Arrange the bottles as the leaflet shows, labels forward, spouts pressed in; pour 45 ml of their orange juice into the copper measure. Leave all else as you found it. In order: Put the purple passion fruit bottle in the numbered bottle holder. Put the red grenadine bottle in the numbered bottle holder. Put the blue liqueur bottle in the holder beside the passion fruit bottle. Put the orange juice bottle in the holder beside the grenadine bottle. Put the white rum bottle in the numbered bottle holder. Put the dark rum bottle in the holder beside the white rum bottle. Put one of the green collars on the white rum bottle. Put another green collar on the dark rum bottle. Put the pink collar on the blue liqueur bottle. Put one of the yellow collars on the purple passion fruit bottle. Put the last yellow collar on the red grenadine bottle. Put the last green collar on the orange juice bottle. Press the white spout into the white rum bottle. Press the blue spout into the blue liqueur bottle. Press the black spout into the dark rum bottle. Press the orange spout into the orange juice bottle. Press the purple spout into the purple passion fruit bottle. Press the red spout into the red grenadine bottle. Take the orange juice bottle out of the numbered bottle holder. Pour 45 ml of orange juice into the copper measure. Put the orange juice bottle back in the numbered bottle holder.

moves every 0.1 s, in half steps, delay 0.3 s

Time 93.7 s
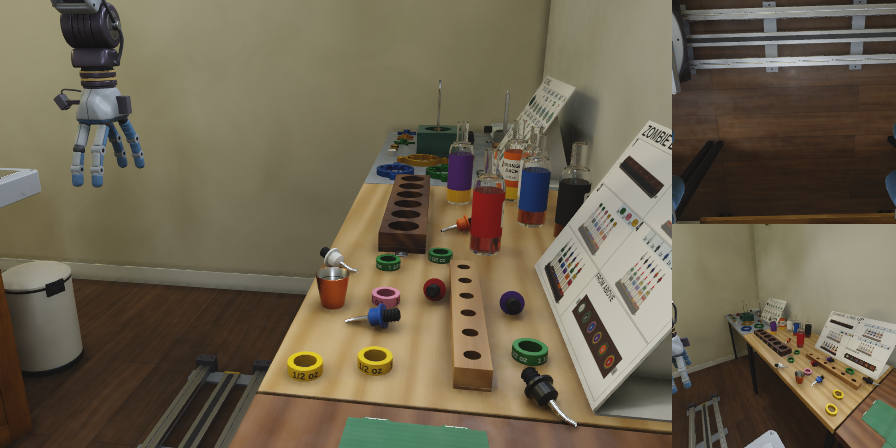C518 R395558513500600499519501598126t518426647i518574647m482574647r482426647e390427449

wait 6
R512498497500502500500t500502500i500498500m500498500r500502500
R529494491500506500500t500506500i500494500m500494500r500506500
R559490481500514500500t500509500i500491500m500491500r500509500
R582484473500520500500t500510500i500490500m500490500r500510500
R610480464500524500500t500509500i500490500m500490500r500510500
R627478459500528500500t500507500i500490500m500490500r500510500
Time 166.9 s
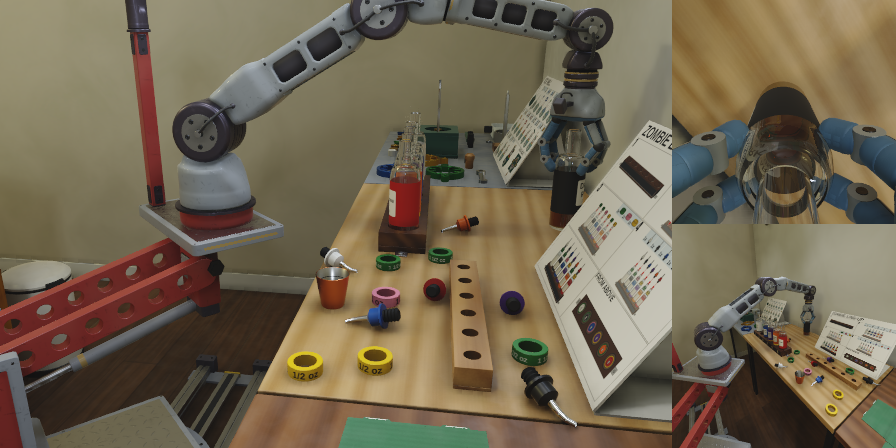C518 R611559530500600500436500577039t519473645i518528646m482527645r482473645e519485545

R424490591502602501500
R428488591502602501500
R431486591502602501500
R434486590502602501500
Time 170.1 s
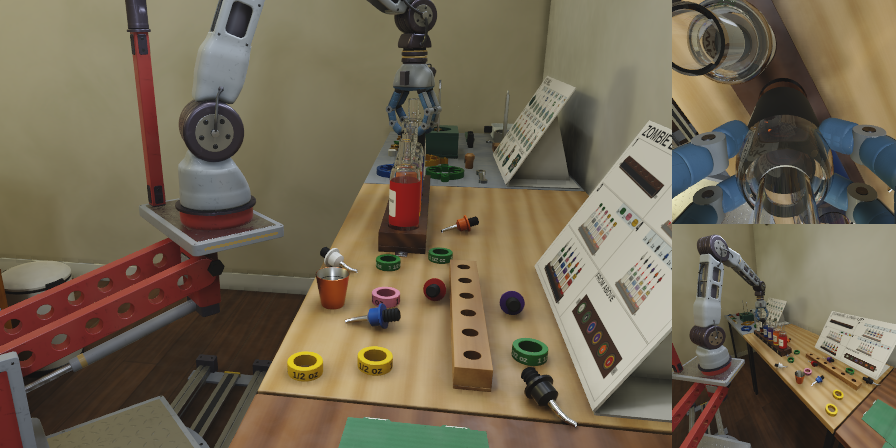C518 R546555596500600499580499440039t519473645i518528646m482527645r482473645e467446570

R498528499i501453475m501455476r501545476
R500512500i501453475m501455476r501545476
Ri501453475m501455476r501545476
R500498500i501453475m501455476r501545476
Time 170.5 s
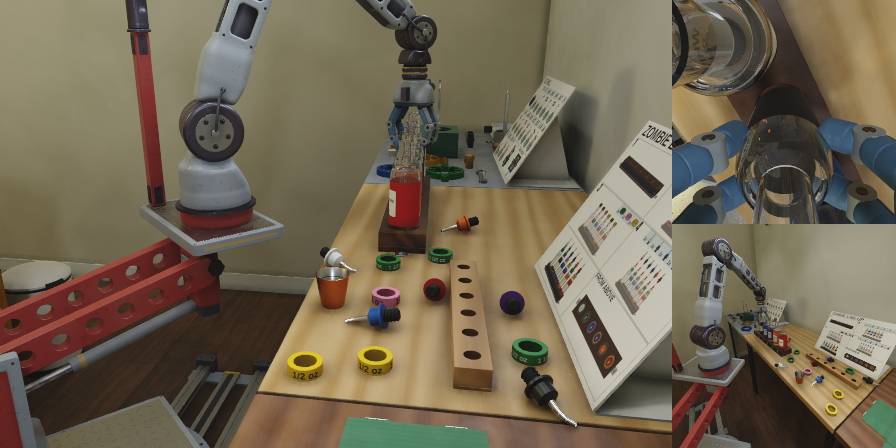C518 R546563595501600499581499441039t519473645i518528646m482527645r482473645e471448572

Ri501453474m501455475r501545476
Ri501453474m501455475r501545476
R500500500t500517495i501474491m501475491r501525491
Rt500501500i500499500m500499500r500501500
Rt500499500i500500501m500500501r500500501
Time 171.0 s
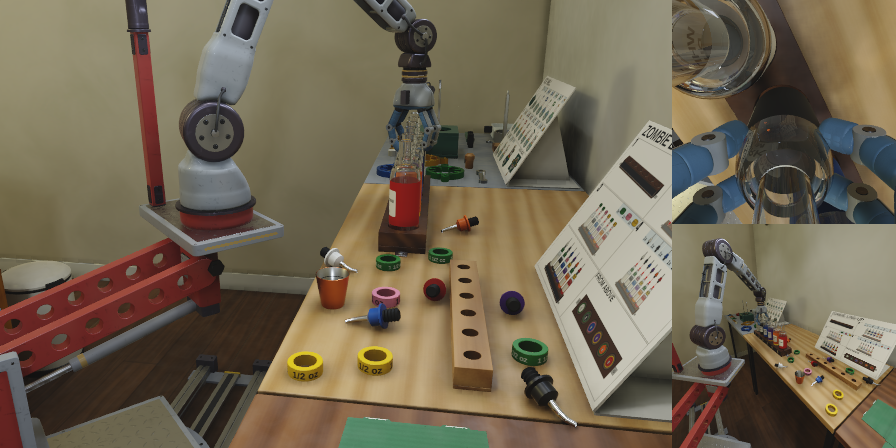C518 R546564596501600499581499441043t519471646i518530646m482529646r482471646e471448572

Ri500500499m500501500r500499500
Rt500500499i500499500
Ri500500499
Rt500497500i500502500m500502500r500498500
Ri500502500r500497500
Ri500502500m500502500
Rt499500500i500501500r500499500
Rt500500501i500501500m500502500r500499500
Rt500499501m500502501r500498501
Rt500498501i500501501
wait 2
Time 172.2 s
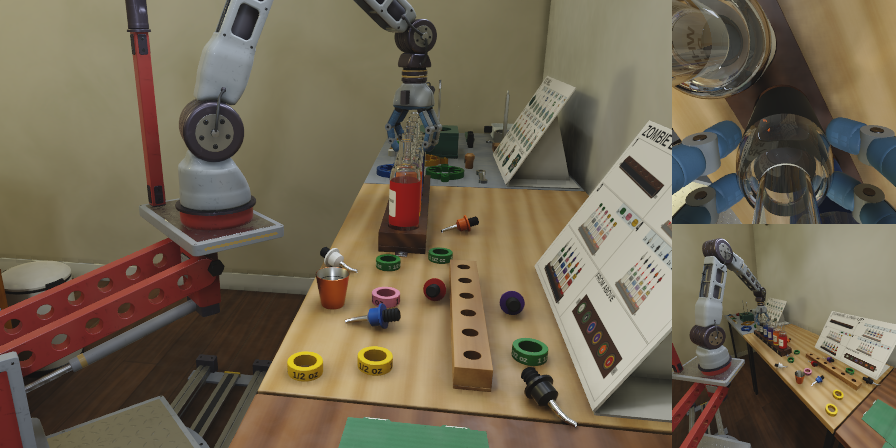C518 R546564596501600499581499441052t518466646i518534647m482534647r482466647e471448572

R500486500t500496500i500503500m500503500r500497500
R500466500i500504500m500504500r500496500
R500430500
R500406497t500502500i500497500m500498500r500503500
R490396480t500505500i500495500m500495500r500505500
R478406459500502500500i500495500r500505500
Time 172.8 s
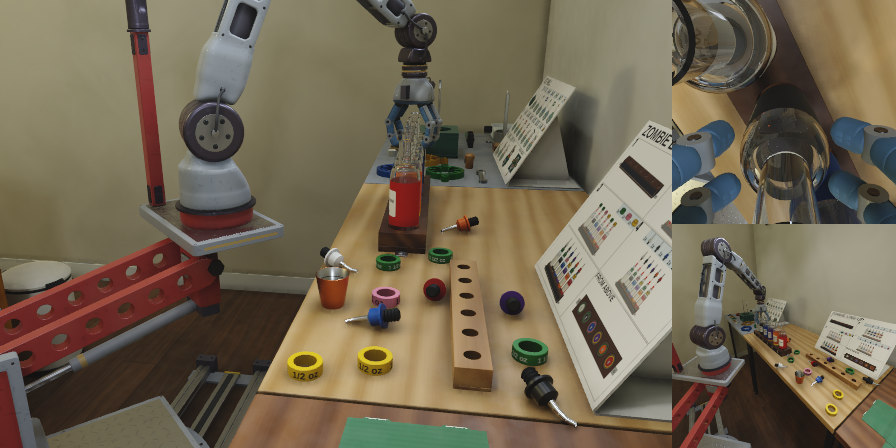C518 R546557596501600499580499441059t518463646i518537647m482537647r482463647e468447571

R461424427500506500500t500505500i500495500m500495500r500505500
R449446403499510502500i500495499m500495499r500505499
R444456390499510502500t500515496i500478494m500478494r500522494
R443462389499510502500t500502500i500499500m500498500r500502500
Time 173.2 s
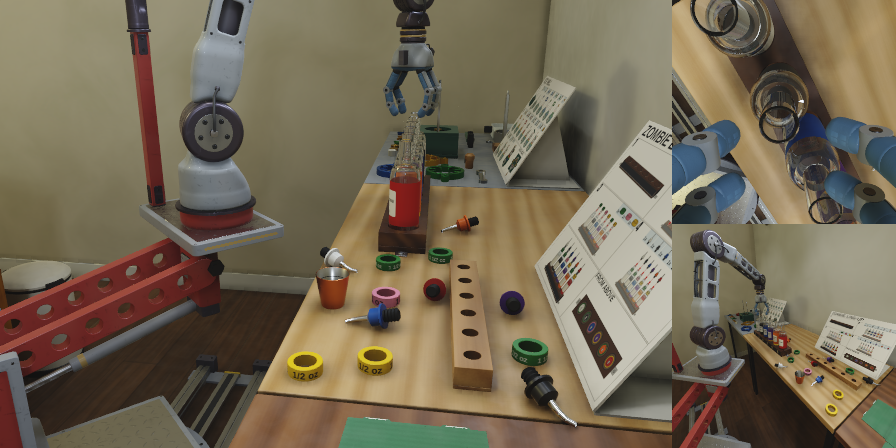C518 R542538588501600499579499439049t518468647i518532647m482532647r482468647e455443565

R444470387500510500500
R444480387500508500500
R445494386499508502500i500504501
R446508387499508502500r500498500
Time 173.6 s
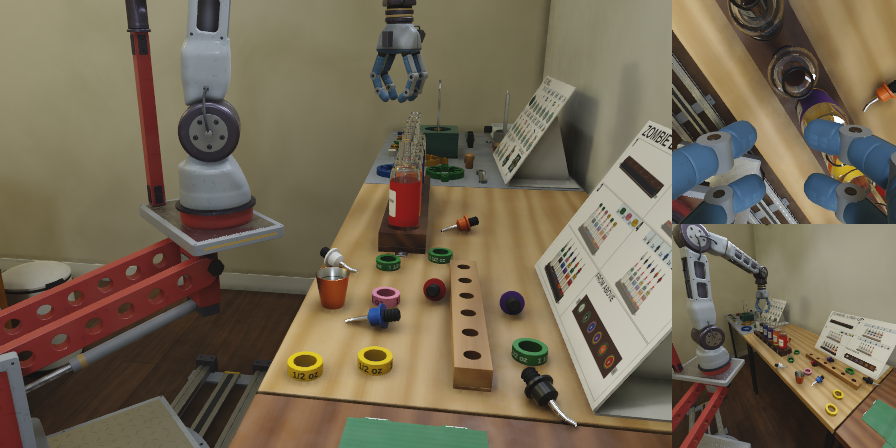C518 R531530566501600500575499434036t518473646i518525646m482525646r482475646e440440560

R451526387499508502500
R451538387499508502500
R457552389497508500500
R463560391497508500500
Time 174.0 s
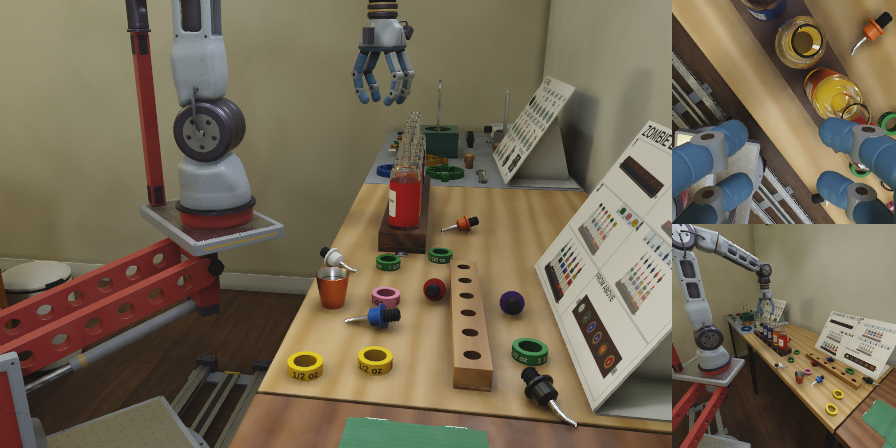C518 R520531543501600501571500430042t518471647i518529647m482528646r482471646e431440560

R475570398497508500500
R488578402499508502500
R502586410499510502500
R514594413497510500500
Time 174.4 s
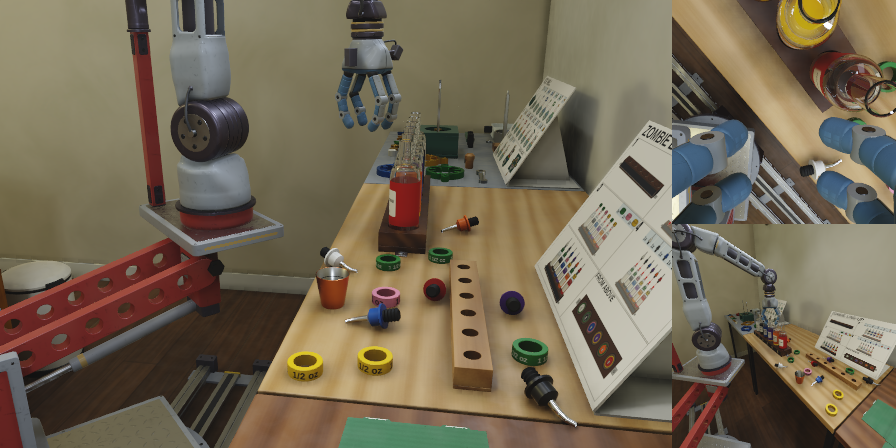C518 R513542522501600501567500426042t518471647i518529647m482528646r482471646e435440558

R523600420497510500500
R531604426497510500500
R534598433498510499500
R531586444498510499500
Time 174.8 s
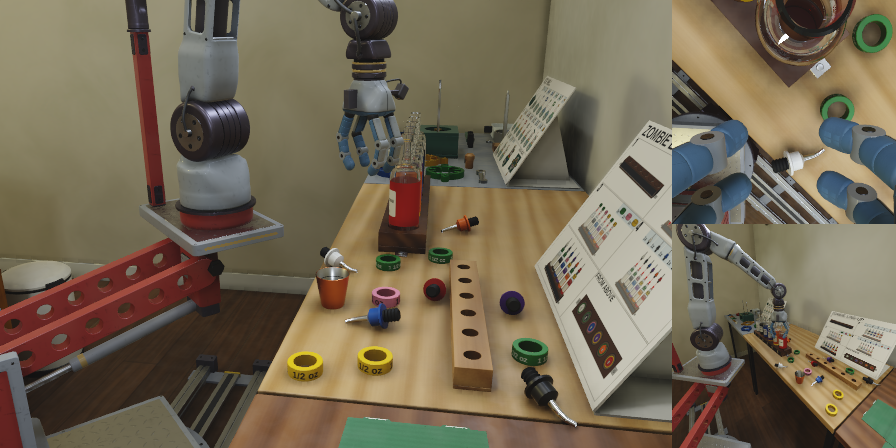C518 R514560504500600501562500422042t518471647i518529647m482528646r482471646e451442547

R523562458
R514540473500504500500
R507518488
hold
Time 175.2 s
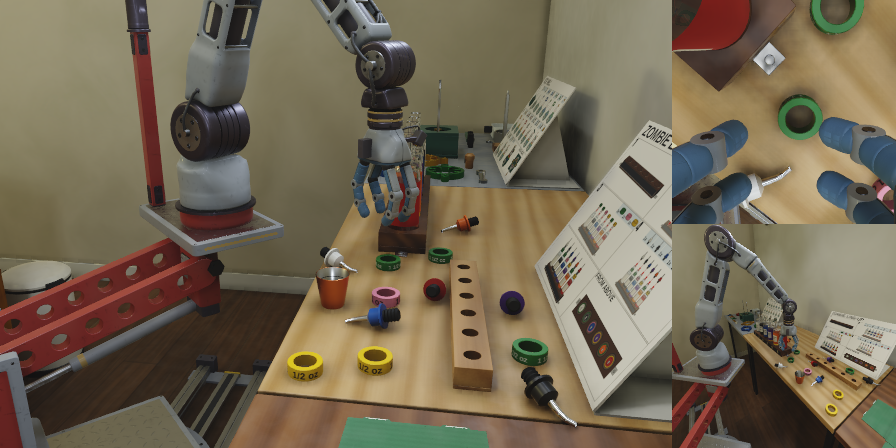C518 R520577493500600501557501418042t518471647i518529647m482528646r482471646e466449534

hold
hold
R500518500
R502538501
R502560501497500500500
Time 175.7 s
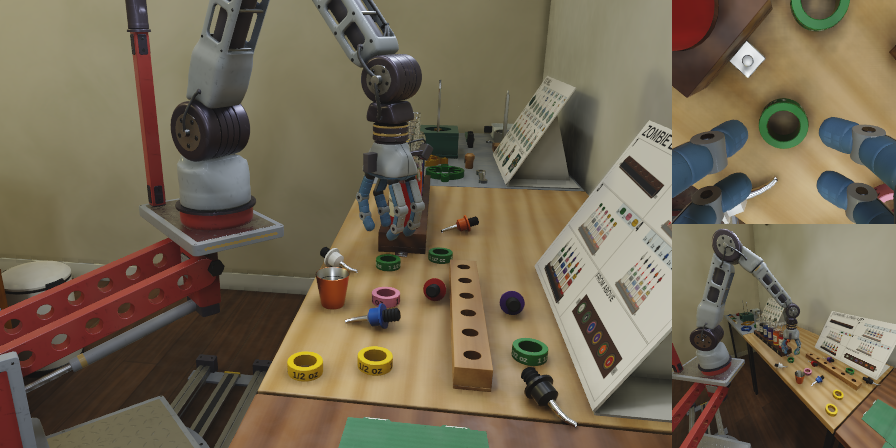C518 R521579491500600501556501417042t518471647i518529647m482528646r482471646e468450532

R500564503
R499556502
R500540500
R500522500
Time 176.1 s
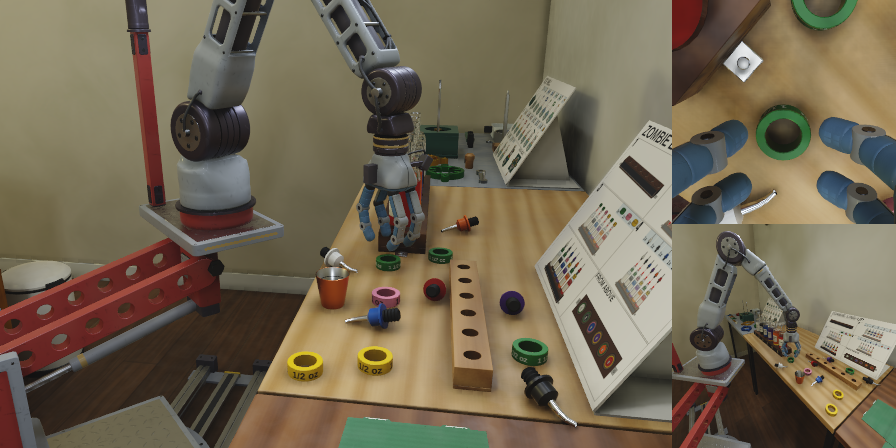C518 R521587492500600500556500417042t518471647i518529647m482528646r482471646e474453528

hold
hold
Rt500502500i500498500m500499500r500501500
Rt500505500i500494500m500495500r500505500
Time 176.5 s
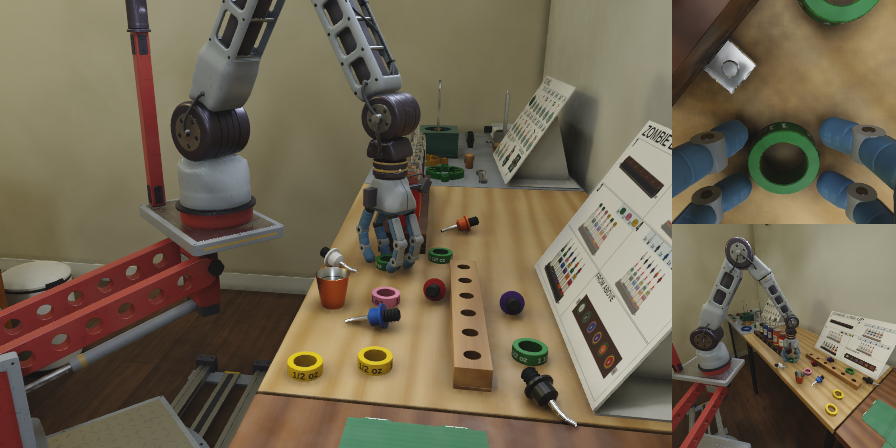C518 R521595492500600499556500417042t518471647i518529647m482528646r482471646e477456526

Rt500508500i500491500m500492500r500508500
Rt500510500i500489500m500490500r500511500
Rt500505500i500494500m500496500r500505500
Ri500495500m500495500r500505500
Rt500507498i500489496m500490497r500510497
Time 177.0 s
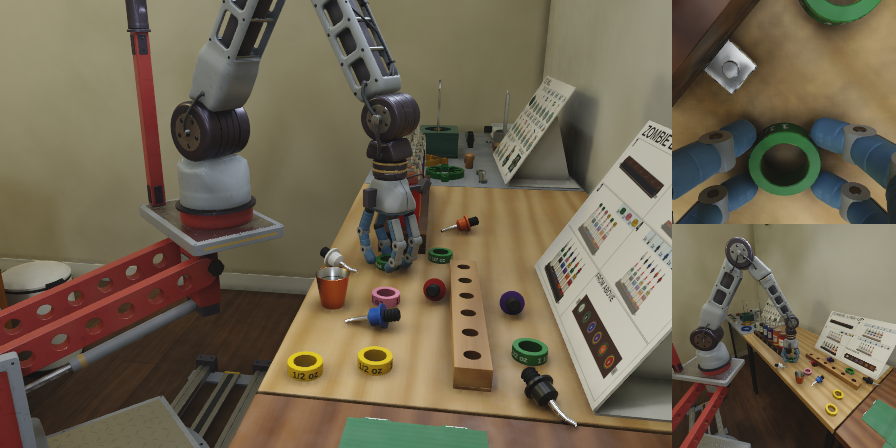C518 R521595492500600499556499417026t518479647i518521647m482521646r482478647e477456526

Rt500520491i500471486m500472487r500528487
Rt500531483i500459474m500459475r500541475
Rt500528485i500461476m500462478
Rt499525487i500463478m500465480r500538478
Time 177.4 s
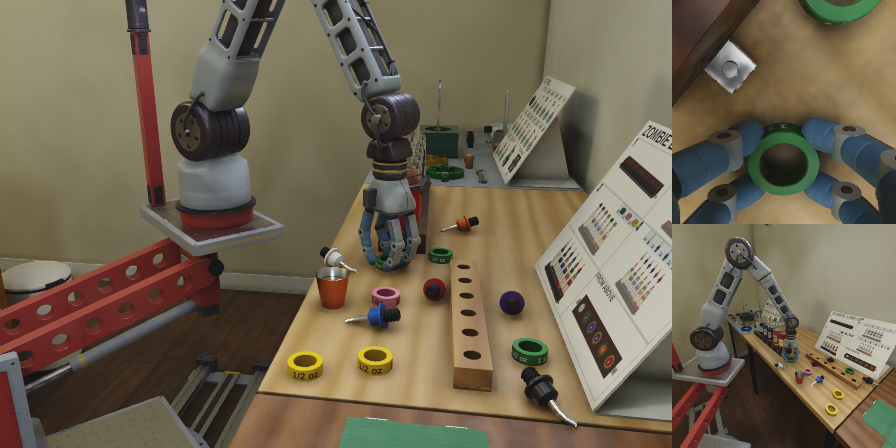C518 R521595492500600499556499417018t519483646i518517646m482517646r482481646e477456526

hold
Rt497523488i500464479r500536480
hold
R500476503
R500434507
R498396516500498500500t498523489i501465480m501466481r501535481
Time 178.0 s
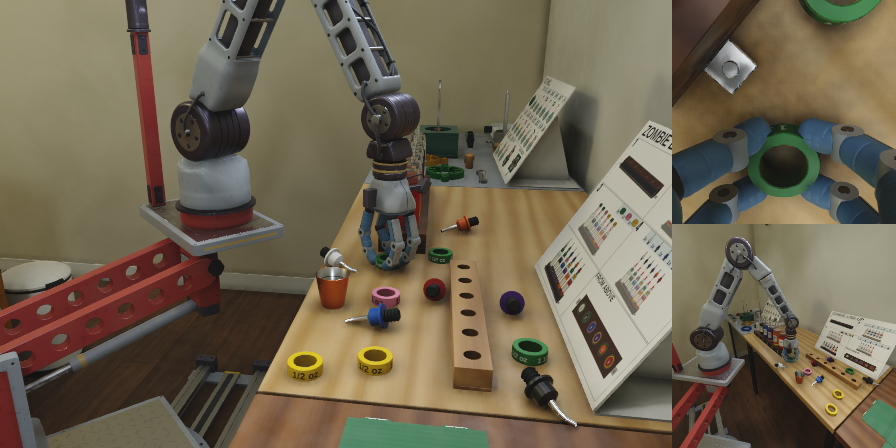C518 R521595492500600499556499417015t520485645i518516645m482517645r482483645e477456526

R496380529
R496376536502496501500
R495376541502496501500
R497380542502496501500t498521489i501466481m501468482r501534482
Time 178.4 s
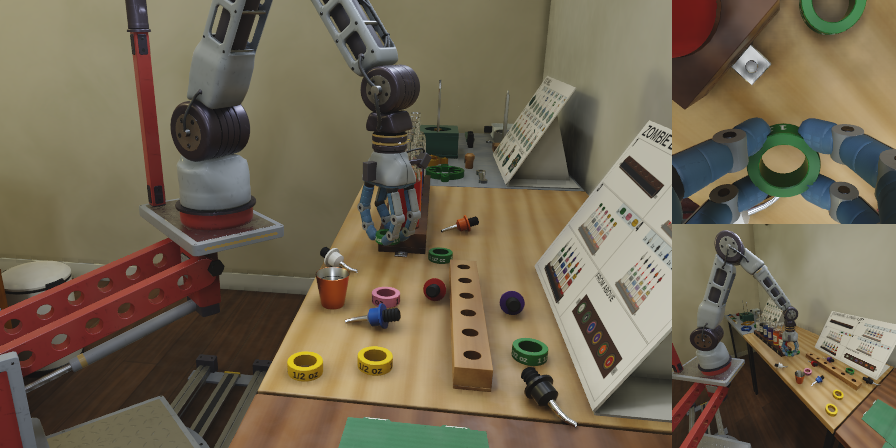C518 R521577495500600499557499418015t520485645i518516645m482516645r482482645e466448535

R499386546500496500500t498520490i501467482m501469483r501532483
R501396553500496500500t498519490i501468483m501470484r501532484
R502410561502496501500i501469483m501470484r501531484
R507426572502496501500t498519491i501469484m501471485r501531485
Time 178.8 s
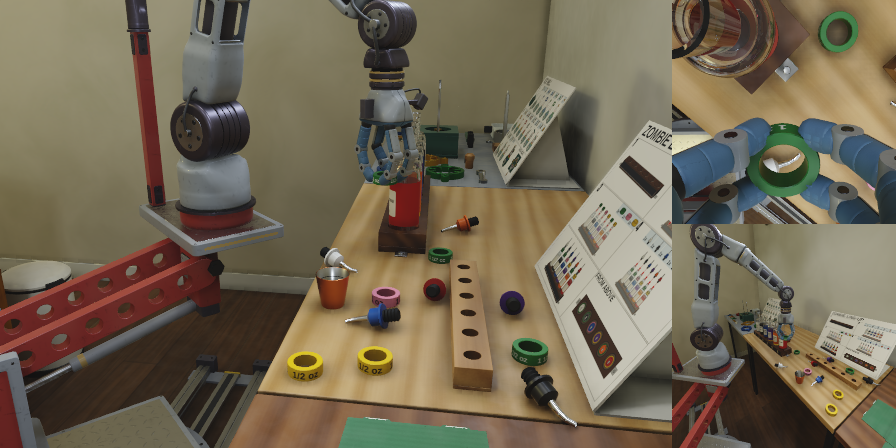C518 R520553503500600499559499420015t520486645i518516646m482516645r482483645e451442548

R511442580502496501500i501468483m501470484r501532484
R514458589t498520490i501467482m501469483r501533482
R517474599503496500500i501467482m501469483r501533483
R521490610i501468483m501470484r501532484
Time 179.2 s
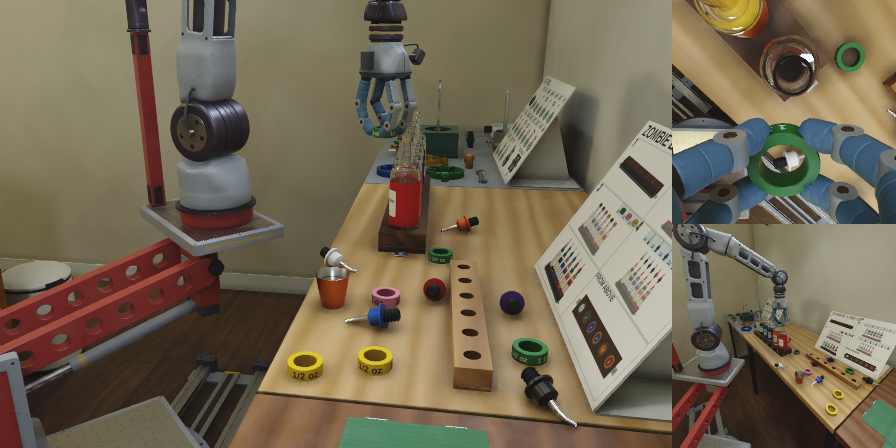C518 R521537517500600499562499421015t520485645i518516646m482516645r482483645e441441555

R524502616503496500500t498519491i501468483m501470484r501532484
R526512623502496501500i501468483m501470484r501532484
R527518626i501468483m502470484r501531484
R528520627503496500500i502469483m502471484r502531484
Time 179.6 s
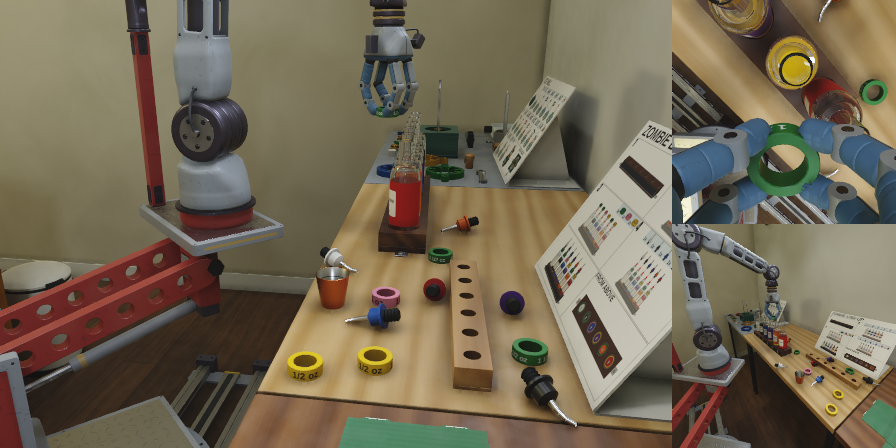C518 R525534539500600499563499423015t520486645i518516646m482516645r482483645e438440558

R530518626t498518492i502469484m502472485r502531485
R534514626501496498500i502470485m502472485r502530485
R537514626500496500500t498517492i502470485m502473485r502530485
R541510624503496500500i502471485m502474486r502529486
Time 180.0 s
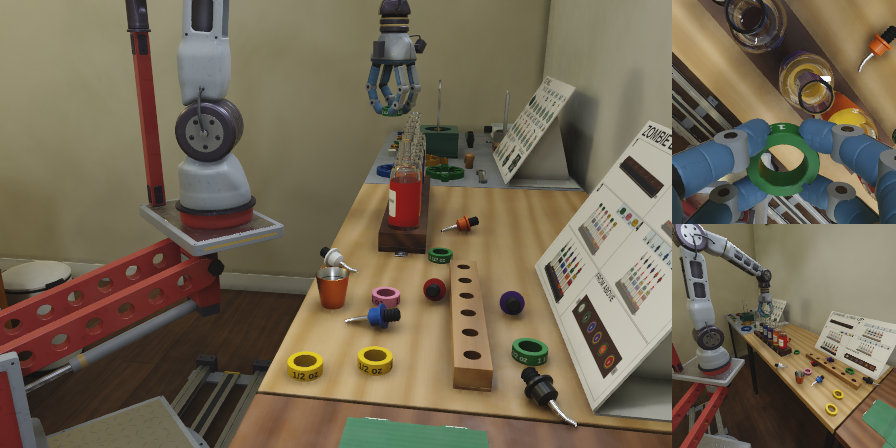C518 R530537564500600499565499424015t519486645i518516646m482515645r482483645e442441560

R545506622503496500500t498516492i502471486m502474486r502529486
R549502623503494500500i502472486m502474486r502528486
R553500621502494501500i502471486m502474486r502529486
R550504611503494500500t498519491i502470484m502472485r502530485
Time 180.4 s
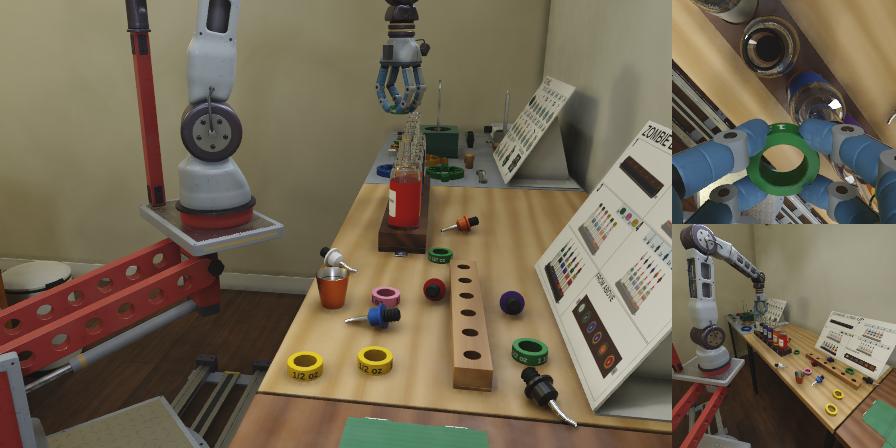C518 R538539589500600499567499426015t519485645i518516646m482516645r482482645e453442565

R543516593t498520490i502468483m502470483r502532483
R528520563501496498500t498521490i502467482m502469483r502533483
R515514531i502467483m502469483r502533483
Rt498522489i502467482m502469482r502533482
